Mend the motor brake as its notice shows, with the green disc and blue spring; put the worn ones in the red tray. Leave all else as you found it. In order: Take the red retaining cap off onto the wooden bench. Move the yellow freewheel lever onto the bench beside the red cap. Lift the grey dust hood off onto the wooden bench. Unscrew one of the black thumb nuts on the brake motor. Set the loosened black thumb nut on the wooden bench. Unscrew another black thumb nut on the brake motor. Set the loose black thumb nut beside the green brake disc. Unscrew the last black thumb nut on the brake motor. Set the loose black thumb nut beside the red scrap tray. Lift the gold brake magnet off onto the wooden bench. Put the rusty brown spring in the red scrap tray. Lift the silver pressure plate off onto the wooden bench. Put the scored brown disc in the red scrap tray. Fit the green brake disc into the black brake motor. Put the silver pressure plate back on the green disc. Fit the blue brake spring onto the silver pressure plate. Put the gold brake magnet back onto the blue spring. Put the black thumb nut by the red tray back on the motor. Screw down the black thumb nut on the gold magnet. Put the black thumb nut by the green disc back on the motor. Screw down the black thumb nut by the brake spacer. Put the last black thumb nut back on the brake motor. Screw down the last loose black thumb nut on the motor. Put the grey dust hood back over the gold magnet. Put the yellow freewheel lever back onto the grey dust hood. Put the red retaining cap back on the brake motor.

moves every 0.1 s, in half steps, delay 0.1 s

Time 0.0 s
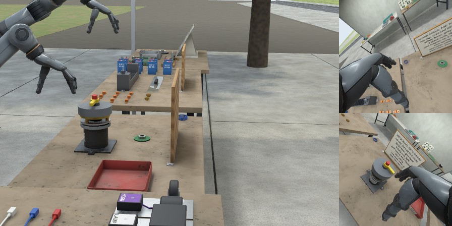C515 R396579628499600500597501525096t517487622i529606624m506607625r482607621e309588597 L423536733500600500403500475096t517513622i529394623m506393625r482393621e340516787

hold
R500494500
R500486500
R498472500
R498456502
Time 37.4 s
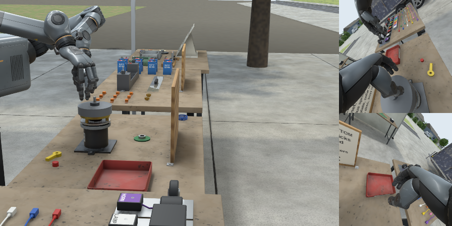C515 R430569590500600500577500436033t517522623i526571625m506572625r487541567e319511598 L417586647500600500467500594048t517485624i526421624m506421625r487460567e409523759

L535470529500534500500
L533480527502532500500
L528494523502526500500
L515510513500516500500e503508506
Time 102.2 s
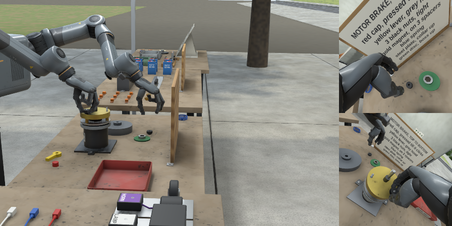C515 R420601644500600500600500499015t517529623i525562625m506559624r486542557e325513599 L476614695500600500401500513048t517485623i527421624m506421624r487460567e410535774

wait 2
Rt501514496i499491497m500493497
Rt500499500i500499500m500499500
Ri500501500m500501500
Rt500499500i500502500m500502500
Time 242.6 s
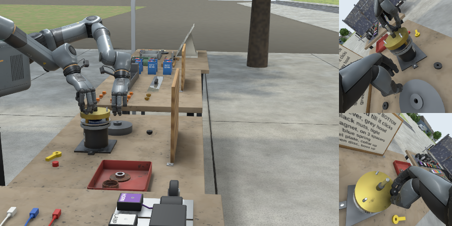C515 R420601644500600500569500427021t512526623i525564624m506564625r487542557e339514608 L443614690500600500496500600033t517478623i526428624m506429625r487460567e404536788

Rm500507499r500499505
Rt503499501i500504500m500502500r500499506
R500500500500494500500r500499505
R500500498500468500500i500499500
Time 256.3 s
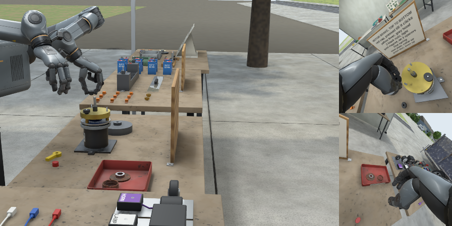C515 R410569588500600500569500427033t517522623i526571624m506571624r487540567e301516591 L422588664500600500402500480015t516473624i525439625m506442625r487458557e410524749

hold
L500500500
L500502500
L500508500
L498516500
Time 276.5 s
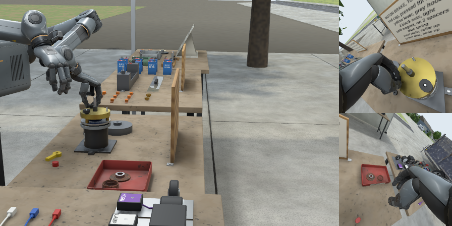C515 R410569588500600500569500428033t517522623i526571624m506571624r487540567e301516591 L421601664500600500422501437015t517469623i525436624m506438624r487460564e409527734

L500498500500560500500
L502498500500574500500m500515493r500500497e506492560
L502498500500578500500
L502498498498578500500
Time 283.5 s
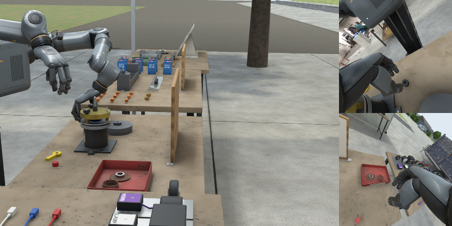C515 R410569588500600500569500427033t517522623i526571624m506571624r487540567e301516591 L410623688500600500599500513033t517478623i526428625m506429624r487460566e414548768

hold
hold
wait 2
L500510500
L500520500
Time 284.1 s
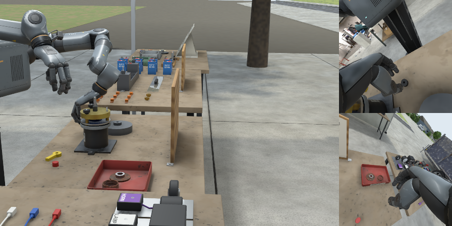C515 R410569588500600500569500428033t517522623i526571624m506571624r487540567e301516591 L410624688500600500599500513033t517478623i526428625m506429624r487460566e415549768

L500536500
L500546500
L500544500
L500536500
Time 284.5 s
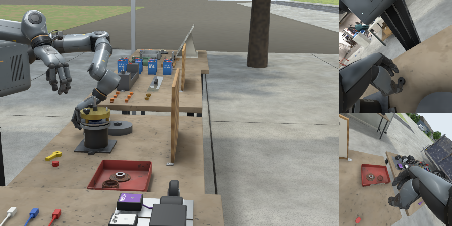C515 R410569588500600500569500428033t517522623i526571624m506571624r487540567e301516591 L410632688500600500599500513033t517478623i526428625m506429624r487460566e415552767

L498526502
L500516500
hold
hold
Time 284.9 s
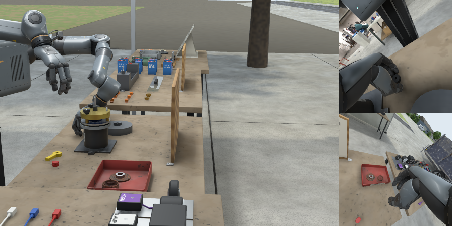C515 R410569588500600500569500428033t517522623i526571624m506571624r487540567e301516591 L410637688500600500599500513033t517478623i526429625m506429624r487460566e415556766

L500504500t500498500i500503500m500502500
Lt500496500i500505500m500504500e502494496
hold
Lt500496500i499505500m500504500
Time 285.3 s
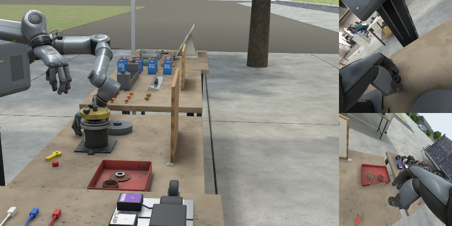C515 R410569588500600500569500428033t517522623i526571624m506571624r487540567e301516591 L410637688500600500599500513031t517477623i526430625m506430624r487460566e415555765

Lt500496500i499506499m500504500
Lm500504500
Lt499497500i499506499m500504500
Lt499502500i500499500m500504500
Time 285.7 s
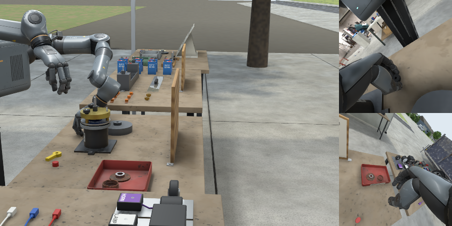C515 R410569588500600500569500428033t517522623i526571624m506571624r487540567e301516591 L410637688500600500599500513021t518472623i525435624m506435624r487460566e416555765

Lt499501500m500499500
Lt500494499i500502500m500502499r500500499
Lt501486497i499506499m500505498r500500497
Lt501481495i499509498m500508497
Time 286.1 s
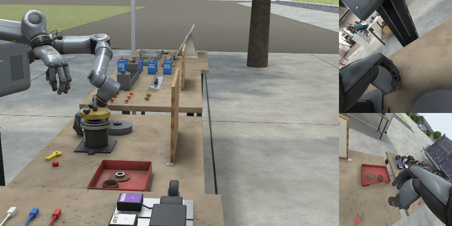C515 R410569588500600500569500428033t517522623i526571624m506571624r487540567e301516591 L410638688500600500599500513020t517472623i525435624m506436624r487460566e416555765

Lt502483495i499509497m500508497r500500497
Lt502483495i499511497m500510496r500500497
Lr500500497
Lr500500497
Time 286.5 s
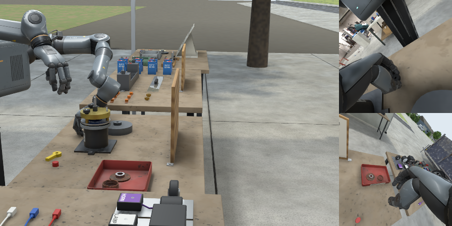C515 R410569588500600500569500428033t517522623i526571624m506571624r487540567e301516591 L410638688500600500599500513016t517469623i525436624m506437624r487460563e416555765

Lr500500497
L502500500
L502486502
L502466500r500499498
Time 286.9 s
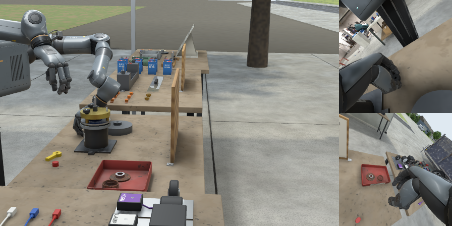C515 R410569588500600500569500428033t517522623i526571624m506571624r487540567e301516591 L410637688500600500599500513016t517470623i525437624m506437624r487460559e416555765

L505442493500494500500
L511422485500484500500
L518412476500476500500m500509497r500498499e495458507
L523406472500470500500e494456503
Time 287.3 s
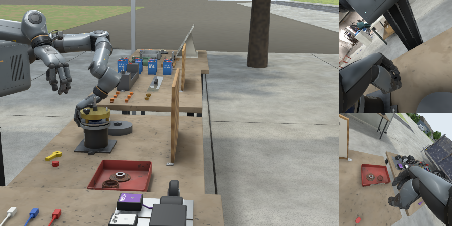C515 R410569588500600500569500428033t517522623i526571624m506571624r487540567e301516591 L411626686500600500598500519016t517470623i525437624m506437624r487459557e415550768

L525406467500466500500e492460505
L525412467500464500500e492466505
L525422467500464500500e494470501
L525432467500464500500e496476496
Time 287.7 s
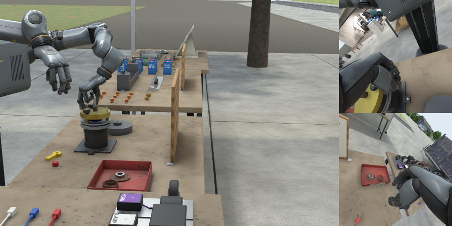C515 R410569588500600500569500428033t517522623i526571624m506571624r487540567e301516591 L417605679501600500590499543016t517470623i525437624m506438624r486457556e413541768

L527444467498464502500e495478494
L527454467498464500500
L527462467500464500500
L525468467500466500500t503482494
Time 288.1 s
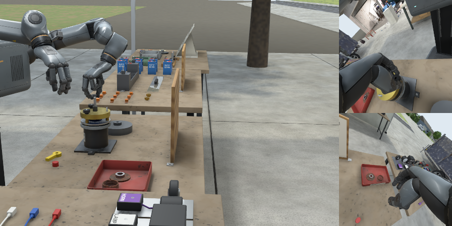C515 R410569588500600500569500428033t517522623i526571624m506571624r487540567e301516591 L422592672500600500575500566016t517470623i525437624m506438624r486457556e412536767

L525472465498466500500
L525476467498464500500
L527480467500464498500e497478486
L527486467500464498500e497478486
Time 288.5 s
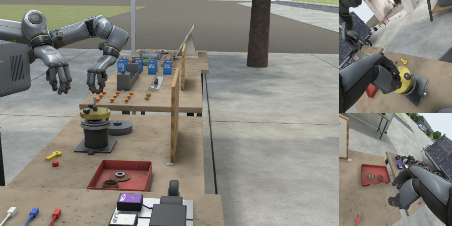C515 R410569588500600500569500428033t517522623i526571624m506571624r487540567e301516591 L428586664500600500554500584016t517470623i525437624m506438624r486457556e412533765

L525490467500464500500e497484486
L525496467500466500500e496486484
L525504467498468498500
L521514472498470498500
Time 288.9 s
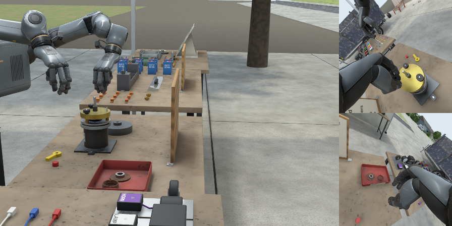C515 R410569588500600500569500428033t517522623i526571624m506571624r487540567e301516591 L434584657500600501530500596016t517470623i525437624m506438624r486457556e411529761

L511522485500482500500
L504522496500494500500
L500516500
hold
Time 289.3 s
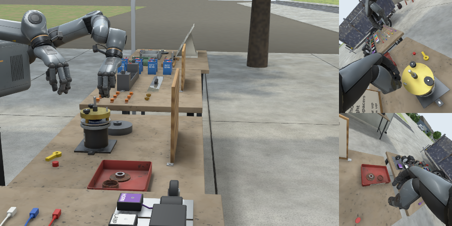C515 R410569588500600500569500428033t517522623i526571624m506571624r487540567e301516591 L437588653500600500515500599016t517470623i525437624m506438624r486457556e412529759

hold
hold
L500506502498500500500
L502516504496500500500
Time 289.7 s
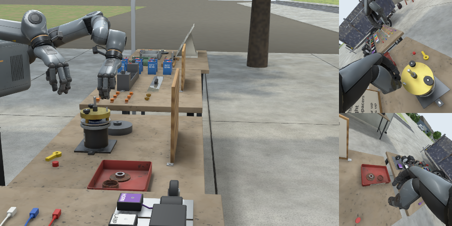C515 R410569588500600500569500428033t517522623i526571624m506571624r487540567e301516591 L437588653500600500515500599016t517470623i525437624m506438624r486457556e412529759

L502528504496500500500
L500534502
L500530500e502504498
L500520500
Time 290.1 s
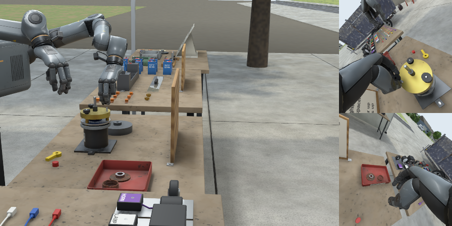C515 R410569588500600500569500428033t517522623i526571624m506571624r487540567e301516591 L437595653500600498515502599016t517470623i525437624m506438624r486457556e412532760

L500512500
L498510500
hold
L500502500
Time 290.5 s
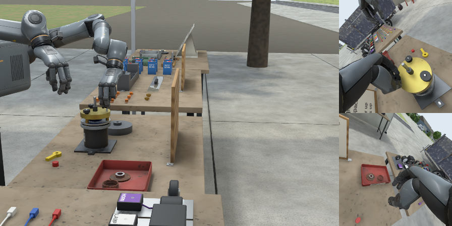C515 R410569588500600500569500428033t517522623i526571624m506571624r487540567e301516591 L437598653500600498515502599016t517470623i525437624m506438624r486457556e413532760

hold
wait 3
L500506500
L500512500
L500516500
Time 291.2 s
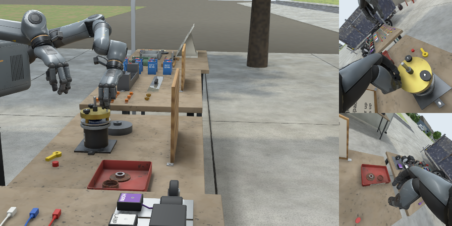C515 R410569588500600500569500428033t517522623i526571624m506571624r487540567e301516591 L437599653500600498515502599016t517470623i525437624m506438624r486457556e413532759

L500514500t503483495m500509496
hold
hold
L500500500t501491498i500505499m500505499
Lt499500500i500499500m500500501
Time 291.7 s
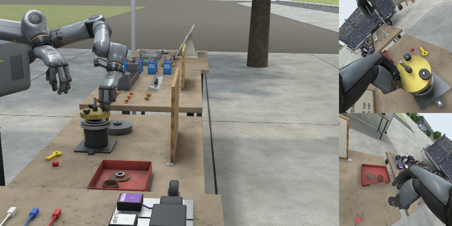C515 R410569588500600500569500428033t517522623i526571624m506571624r487540567e301516591 L437600653500600498515502599016t518470623i525437625m506438624r486457556e413534759

Lt500501500m500499500
L500500500t500501500i500498500m500498500
Lt500501500i500498500m500498499
L500498500t500502500i500497500m500497500
Lt500507500i501494500m500493500r500501504
Lr500501505
Lt500504500r500501505
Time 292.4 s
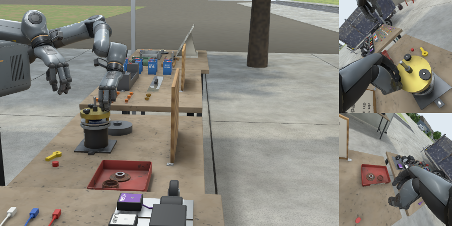C515 R410569588500600500569500428033t517522623i526571624m506571624r487540567e301516591 L437600653500600498515502599025t517474624i525432625m506433625r486458557e413533759

Li500499500r500501505
Lt500499500r500501505
L500498500502498500500r500501504
L500498498504498500500
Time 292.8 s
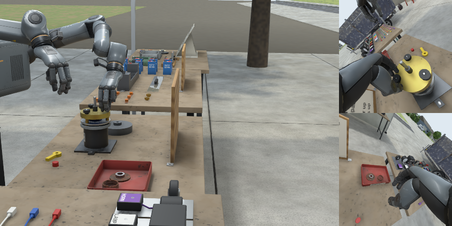C515 R410569588500600500569500428033t517522623i526571624m506571624r487540567e301516591 L437600653500600498515502599033t517478624i526428625m506429625r487459564e413533759

L499498488r500500501
L500500480r500500501
L510500477
L523500484
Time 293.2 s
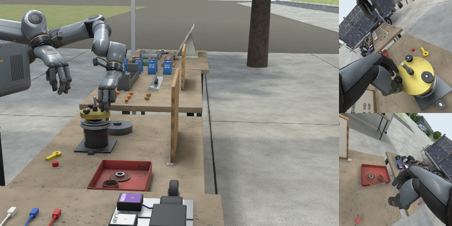C515 R410569588500600500569500428033t517522623i526571624m506571624r487540567e301516591 L437600651500600500514500599034t517479624i526428625m506429625r487460566e413533756

L528500519t499495499e501502508
L523500552t499494499
L496498543t500498500
L464500518i500501500
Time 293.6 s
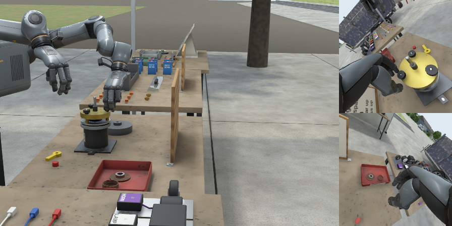C515 R410569588500600501569500427033t517522623i526571624m506571624r487540567e301516591 L443600654500600500514500599032t517478623i526428625m506429625r487460567e413534758

L447502511t500501500i499507499
L451500509i499510499
L468502477i499507499m500506499e500492480
L495502448i500501500m500508498e507498445
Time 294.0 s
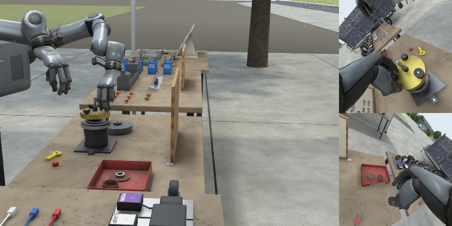C515 R410569588500600501569500427033t517522623i526571624m506571624r487540567e301516591 L434600656500600499514501599035t517477623i526429625m506422626r487460567e412531763

L516502460i500498500e506504457
L529502487m500501500e505512485
L534498495t498498500m500499500
L534500495t496495499
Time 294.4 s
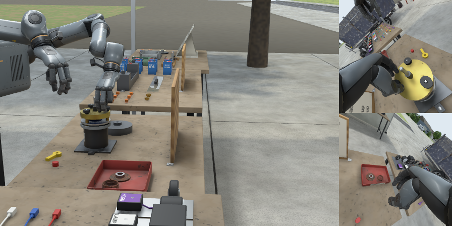C515 R410569588500600500569500428033t517522623i526571624m506571624r487540567e301516591 L436600650500600500514500599035t520482624i526429624m506430624r487460567e413532756

L532502519t496493499m500499500
L525502550t498494499
L494498543t500499500
L464498518e492482521
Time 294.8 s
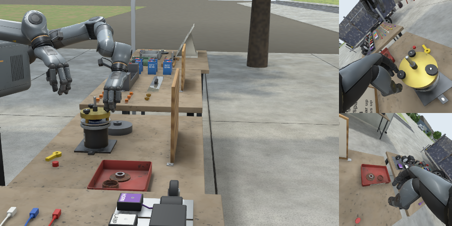C515 R410569588500600501569500428033t517522623i526571624m506571624r487540567e301516591 L443600654500600500514500599031t515477623i526429625m506429624r487460567e414535759

L447502511i499507499
L451500509t501501500i499510499
L468502477i499507499m500506499
L495500450i500501500m500508498
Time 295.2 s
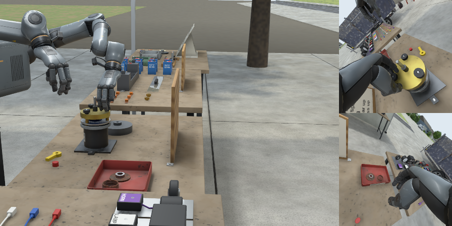C515 R410569588500600501569500427033t517522623i526571624m506571624r487540567e301516591 L434600656500600499514501599034t516477623i526429624m506423626r487460567e412531763

L516500460m500504499
L527502487i500498500m500501500
L531500493t498498500m500499500
L533500493t496495500i500499500e502506482
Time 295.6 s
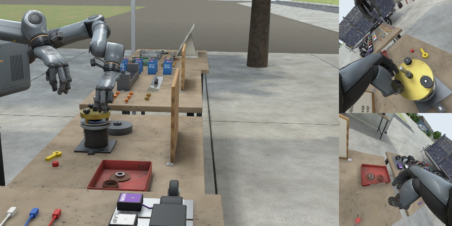C515 R410569588500600500569500428033t517522623i526571624m506571624r487540567e301516591 L436600650500600500514500599035t520482624i526430624m506430624r487460567e413533756

L534500519t496493500
R500502496500500500500 L525500550t498493500
L494500543t500499500m500500501
L464498520t501501500
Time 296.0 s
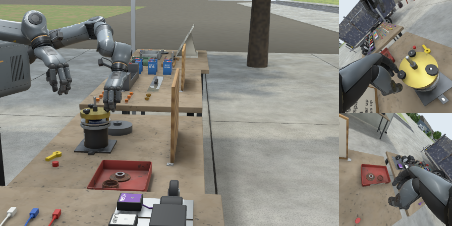C515 R410569587500600500569500428033t517522623i526571624m506571624r487540567e301517591 L443600654500600500514500599031t516476624i526429624m506429624r487460567e413535759

L447502511i499507500e490478521
L451500509i499510499
L466502479i499508499m500505498
R500498504 L493502450i500501500m500507498
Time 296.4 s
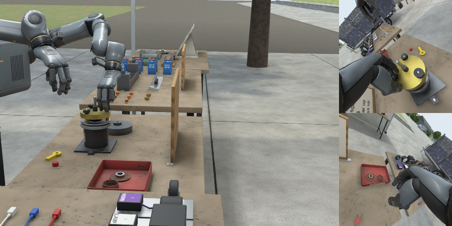C515 R410569587500600500569500427033t517522623i526571624m506571624r487540567e301516591 L434600656500600499514501599034t517477624i526429625m506423626r487460567e412531763

L516502458i500498500
L529502487
L534498495m500499500
L535500493t496496499m500499500
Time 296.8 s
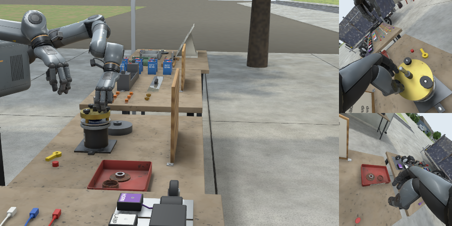C515 R410569588500600500569500428033t517522623i526571624m506571624r487540567e301516591 L436600650500600500514500599035t520481624i526429624m506430624r487460567e413533756

L534502519t496494499e501504508
L525502550t498494499
L494498543500500498500t500498500
L462498518t501500500
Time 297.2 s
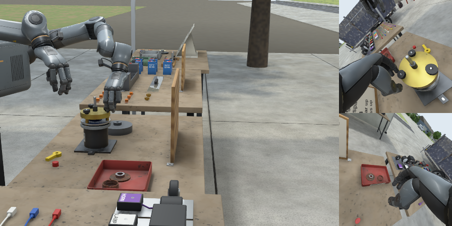C515 R410569588500600500569500428033t517522623i526571624m506571624r487540567e301516591 L443601654500600500514500599032t516477623i526429624m506429624r487460567e414535758

L445500511t501501500i499507499
L451500509i499510499
L468502479m500506499e500490480
L495500448i500501500m500508499e507498447
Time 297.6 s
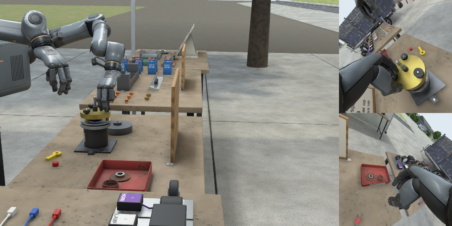C515 R410569588500600500569500427033t517522623i526571624m506571624r487540567e301516591 L434600656501600499514500599035t517477623i526429624m506423626r487460567e412532763

L516500458i500498500
L527502487m500501500
L534500495m500499500
L536502495
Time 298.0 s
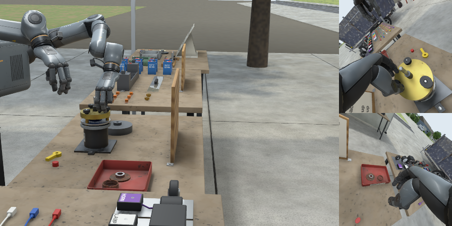C515 R410569588500600500569500428033t517522623i526571624m506571624r487540567e301516591 L436600650500600500514500599035t520481624i526429624m506430625r487460567e413533756

L534502519t496493499
R500502496 L525500548t498494499
L494498543t500498500e492488539
L462498520t501501500
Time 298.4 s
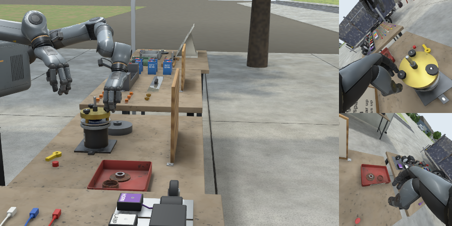C515 R410569588500600500569500428033t517522623i526571624m506571624r487540567e301516591 L443601654500600500514500599031t516477623i526429624m506429625r487460567e414535759

L447502511i499506500
L453500511i499510499
L483502494i499507499
R501498506 L520502476i500501499m500508498
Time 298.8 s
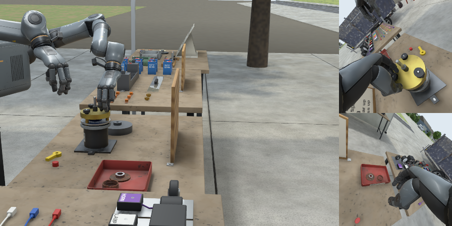C515 R410569587500600500569500427033t517522623i526571624m506571624r487540567e301516591 L435600656501600499514501599035t517477623i526429625m506423626r487460567e412532763

L524502478i500499500m500507498
R502502498 L509502489m500503499
Li500499501m500500501
Lm500498501
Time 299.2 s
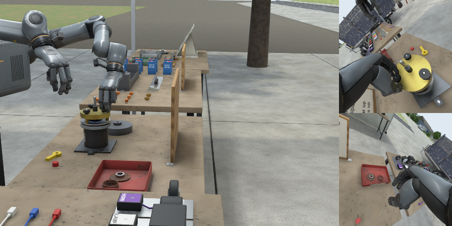C515 R410569588500600500569500428033t517522623i526571624m506571624r487540567e301516591 L438601653500600500514500599031t517477623i526430624m506431624r487460567e413534759

hold
hold
L502502498
hold
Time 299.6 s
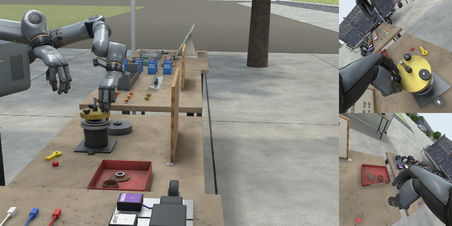C515 R410569588500600500569500428033t517522623i526571624m506571624r487540567e301516591 L437600653500600500514500599032t517478623i526429625m506429625r487460567e413534759

hold
L500500500
R500500500
hold
L497498494
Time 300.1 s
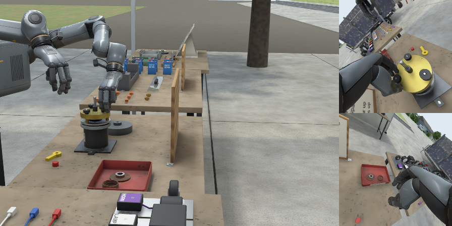C515 R410569588500600500569500428033t517522623i526571624m506571624r487540567e301516591 L438601653500600500514500599032t517478623i526429625m506429625r487460567e413534758

L497498486
L504498480
L516500478
L526500500t500496500e501504492
